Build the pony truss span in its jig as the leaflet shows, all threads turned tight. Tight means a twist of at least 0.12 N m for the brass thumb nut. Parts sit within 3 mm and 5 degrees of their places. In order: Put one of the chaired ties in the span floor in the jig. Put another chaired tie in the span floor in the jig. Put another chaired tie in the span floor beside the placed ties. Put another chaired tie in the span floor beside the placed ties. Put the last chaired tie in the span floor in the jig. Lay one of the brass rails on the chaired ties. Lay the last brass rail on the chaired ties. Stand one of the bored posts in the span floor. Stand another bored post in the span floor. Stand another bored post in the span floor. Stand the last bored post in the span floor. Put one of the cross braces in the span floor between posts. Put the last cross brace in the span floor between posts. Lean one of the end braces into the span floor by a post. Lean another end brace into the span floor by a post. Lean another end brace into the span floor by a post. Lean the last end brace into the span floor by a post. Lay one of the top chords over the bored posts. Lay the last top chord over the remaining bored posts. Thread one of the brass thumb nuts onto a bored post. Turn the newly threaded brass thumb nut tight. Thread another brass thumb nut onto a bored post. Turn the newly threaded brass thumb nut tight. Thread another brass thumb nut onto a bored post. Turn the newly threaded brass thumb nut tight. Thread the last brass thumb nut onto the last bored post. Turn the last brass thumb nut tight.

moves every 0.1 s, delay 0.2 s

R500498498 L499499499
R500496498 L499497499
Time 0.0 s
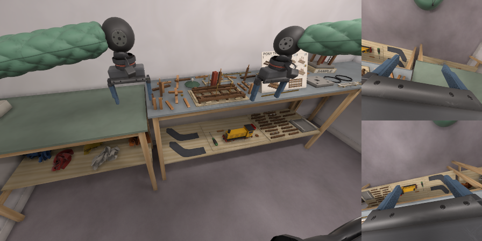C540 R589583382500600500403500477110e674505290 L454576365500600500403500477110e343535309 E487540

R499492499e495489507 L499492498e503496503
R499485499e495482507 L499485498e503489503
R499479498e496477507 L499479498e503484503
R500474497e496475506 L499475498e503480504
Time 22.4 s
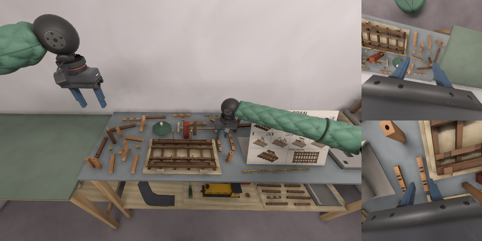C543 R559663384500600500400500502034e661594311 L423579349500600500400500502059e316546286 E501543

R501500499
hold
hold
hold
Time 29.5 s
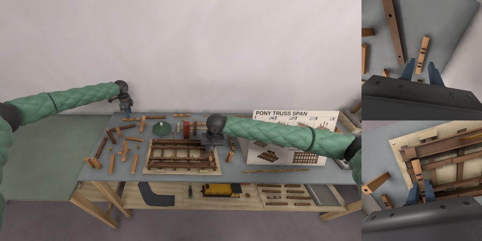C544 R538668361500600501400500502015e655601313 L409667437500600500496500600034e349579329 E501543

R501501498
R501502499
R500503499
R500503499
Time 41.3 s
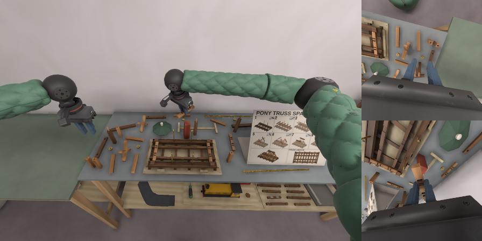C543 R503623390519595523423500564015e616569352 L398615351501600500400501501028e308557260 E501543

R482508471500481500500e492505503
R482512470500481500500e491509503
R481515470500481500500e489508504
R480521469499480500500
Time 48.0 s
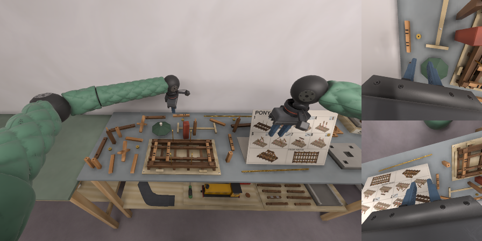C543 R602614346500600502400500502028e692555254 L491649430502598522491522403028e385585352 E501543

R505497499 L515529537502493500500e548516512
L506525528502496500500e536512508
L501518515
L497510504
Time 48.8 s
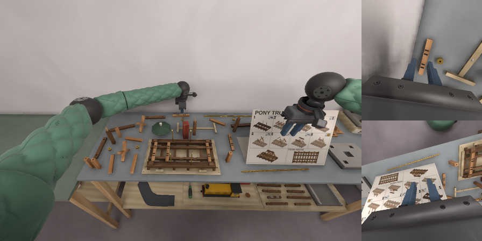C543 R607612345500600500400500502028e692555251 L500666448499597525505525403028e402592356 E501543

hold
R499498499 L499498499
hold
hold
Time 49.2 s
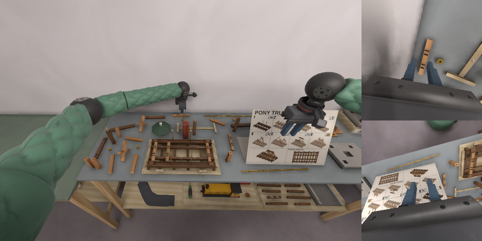C543 R608613345500600500400500502028e692555251 L500666448499597525504525403028e402592356 E501543

R497498498 L497498499
R497498498 L497498499
R497498499 L497498499
hold
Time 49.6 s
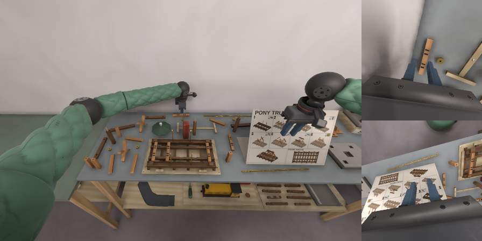C543 R607612345500600500400500502028e692555251 L500666448499597525504525403028e402592356 E501543

R499498499
hold
L499502498500499500500
L498509498
L498518498
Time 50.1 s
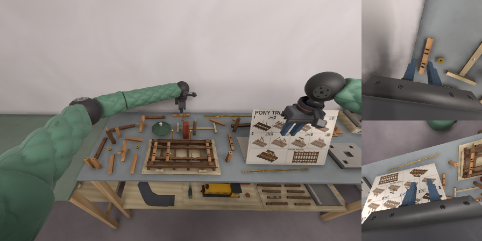C543 R607612345500600500400500502028e692555251 L500666448499597525505525403028e402593356 E501543

L498525499e514514499
L499523499e514511500
L499515499
L500507498
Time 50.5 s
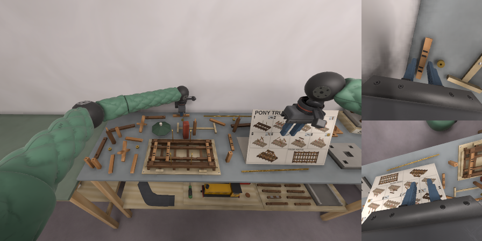C543 R607612345500600500400500502028e692555251 L499676448499597525505525403028e403597355 E501543

hold
L499498499
L498498499500500500472
hold
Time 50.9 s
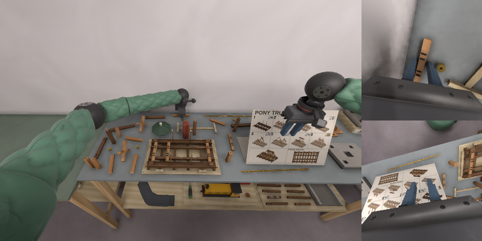C543 R607612345500600500400500502028e692555251 L499678448499597525505525403028e404598355 E501543

L499499499
hold
hold
hold
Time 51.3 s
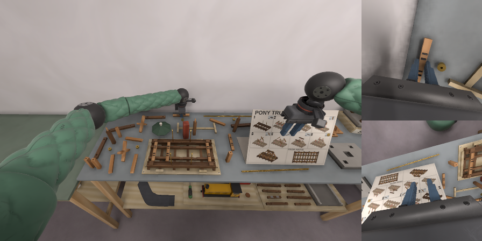C543 R607612345500600500400500502028e692555251 L499677448498597525505525403015e404597355 E501543

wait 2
R495501503 L499494498
R490503510501501498500 L499487497
R481500522502501495500 L499475490500501500500
R473494533503501494500 L499466480500502500500e490487501
R467489541504501493500 L499458472500505499500e484483501
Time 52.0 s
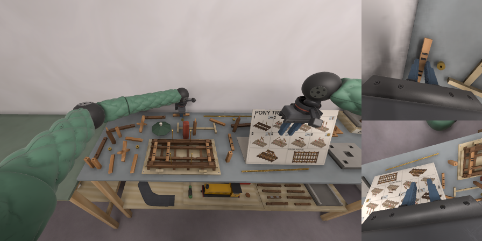C543 R605613348502600501400502503028e690555259 L499674448499597525505525403015e401596355 E501543

R466488543505501492500 L498455468499508500500e483482500
R465492543505501491500 L499456463498511500500e482484498
R466497542505501491500 L500457460498514500500e481484497
R468509540505501492500e467501560 L500462457498517500500e481486496
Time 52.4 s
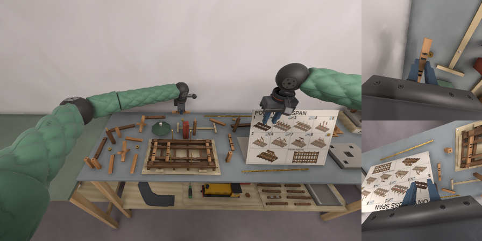C544 R592610365513599507401513504028e681554286 L499658436501597525496525403015e391587353 E501543

R472521535504501493500 L500467457498518500500e483488496
R479535526503501495500 L501471456498519500500e486490496
R487547516502500497500 L500476457498519501500e487491496
R495553506 L500480459498519501500
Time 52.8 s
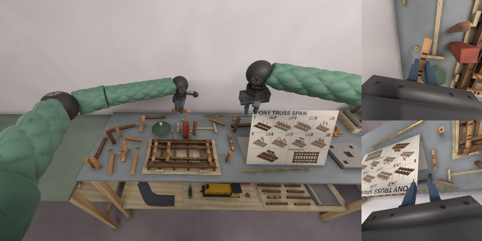C544 R579616382524596512403523507028e670556306 L500643418506597522473523406015e381581350 E501543

R499556500 L500483459498520501500
R499554498e492523508 L500486461498519501500
R498556498 L499488461498519501500
R498553499 L498492463498519501500
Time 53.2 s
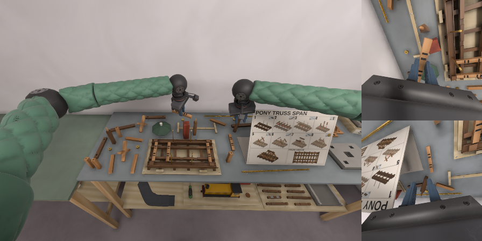C544 R578639385526596513403525507028e667565309 L500635402510598518448521417015e375578348 E501543

R499548499 L498494465498519501500e496497498
R500535499 L499496466498519501500e495497498
R499521499 L500497466499519501500e498497499
R499509499 L499500466499519501500
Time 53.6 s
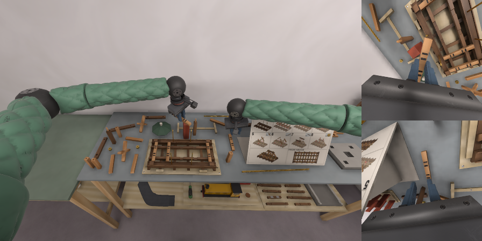C544 R577661385526596513403525507028e665574311 L500633386513598512427518434015e371576346 E501543

R499502499 L498502467499518502500
R499499499 L498506468499518502500
L499509470499519501500
L499514471499520501500
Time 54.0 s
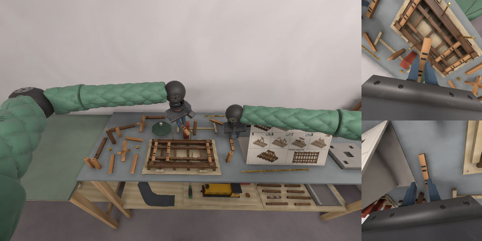C543 R578665385525596513403525507028e664576311 L500633373513599507411515456015e369576345 E501543

L499519474499519502500
L499529477499518502500e504512500
L499537482500517501500e504515499
L499543492500513501500
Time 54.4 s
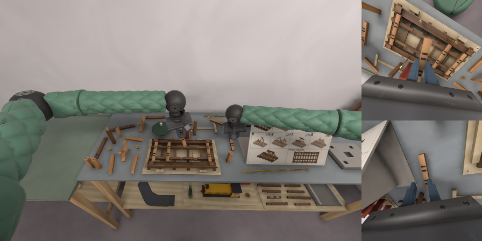C543 R578665385525596513403525507028e665576311 L500641362512599502402513483015e369580344 E501543

L499544502500509501500
L498535508500505500500
L498523508
L499514505
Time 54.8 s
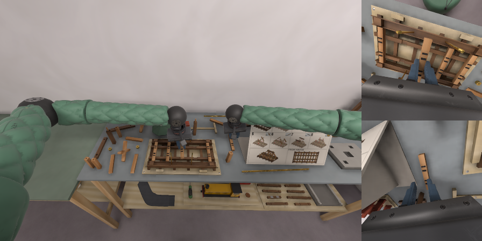C543 R577665385525596513403525507028e664576311 L500659360511599500401511500015e370587343 E501543

L499508501
L499504499
L499503499
hold
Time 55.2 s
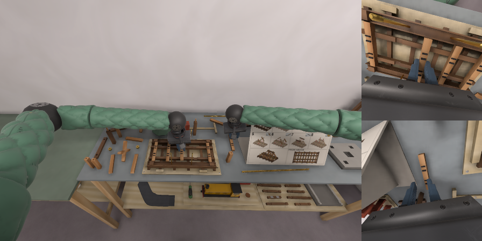C543 R578665385525596513403525507028e665576311 L500665362511599500401511501015e371590343 E501543

L499500499
hold
hold
hold
hold
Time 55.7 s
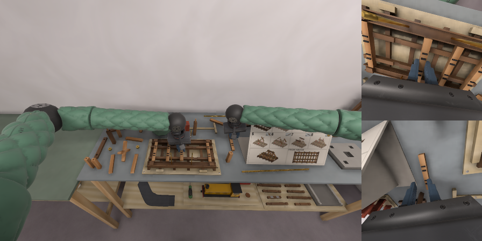C543 R577665385525596513403525507028e664576311 L500666362511599500401511501015e371591343 E501543

hold
R500499499 L500499499
Le504498503
hold
L499499499
hold
L499499499
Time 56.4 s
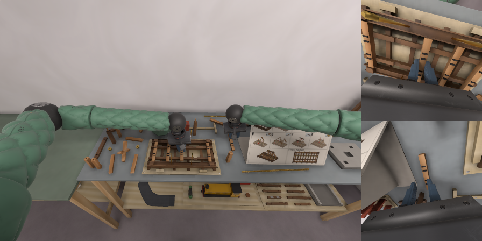C543 R578666385525596513403525507028e664576311 L500666362511599500401511501015e371590343 E501543

L499499499500500503500
L499499499500500506500
L499499500501500508500
R499499499 L499499500501500509500
L499499500500500507500
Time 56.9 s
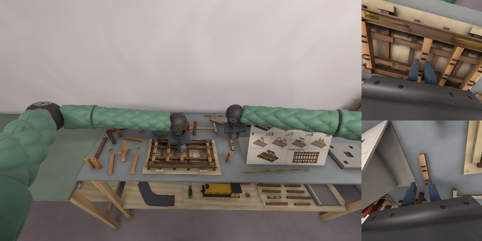C543 R578665385525596513403525507028e665576311 L500666362506600500400506501015e375588346 E501543

L499499499500500505500
hold
L498500499500500501500
hold
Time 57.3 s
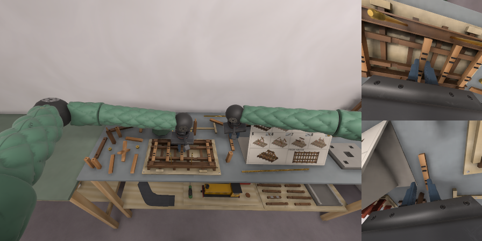C543 R577666385525596513403525507028e664576311 L500667362496600501400496501015e379587348 E501543

L499500499
hold
hold
hold
L500500499
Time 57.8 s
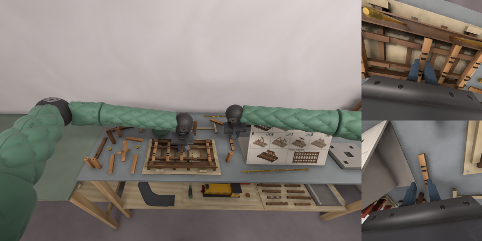C543 R577666385525596513403525507028e664576311 L500667362496600500400496501015e379587348 E501543

L500502499
L499503499
L499502498
L499502498
L499502498
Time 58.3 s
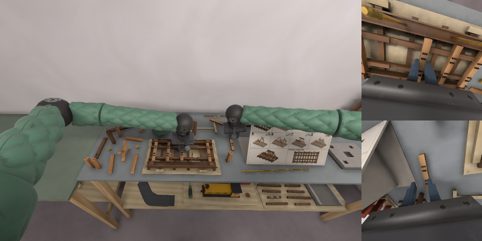C543 R577666385525596513403525507028e664576311 L500668363496600501400496501015e379588348 E501543

L499502499
L499503499
L499504499
L499504499
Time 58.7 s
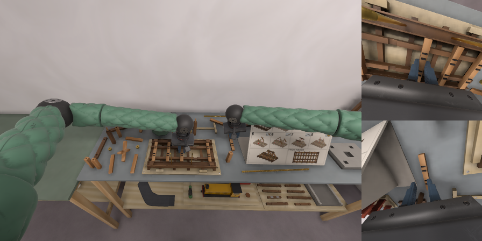C543 R577666385525596513403525507028e664576311 L500669362496600500400496501015e379589348 E501543

L499503499
hold
hold
R498505499 L499502499500500501513
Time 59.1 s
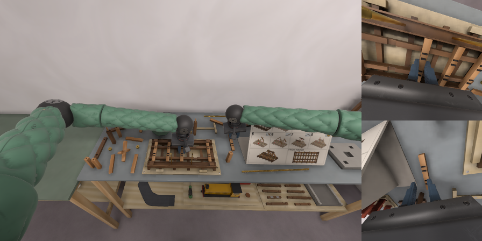C543 R578666385525596513403525507028e664576311 L500670363496600500400496501015e379589348 E501543

R497512499
R497520499e492508508
R498524500
R499519499
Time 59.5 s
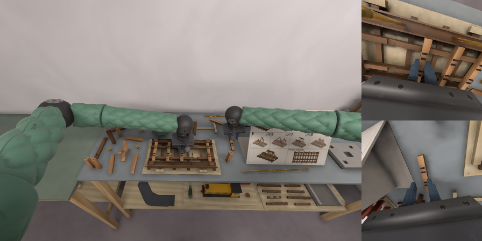C543 R577669385525596513403525507028e663578312 L500671363495600500400495501027e380590348 E501543

R499512498
hold
hold
R499498499500500500472
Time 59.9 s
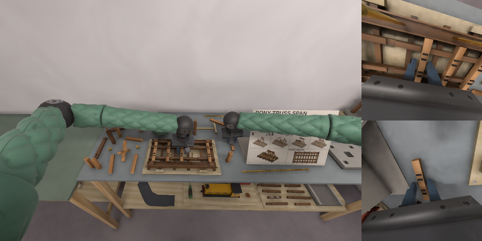C544 R577677385525596513403525507028e662580312 L500671362495600500400495501028e380590348 E501543

hold
hold
R499499499
R499500499
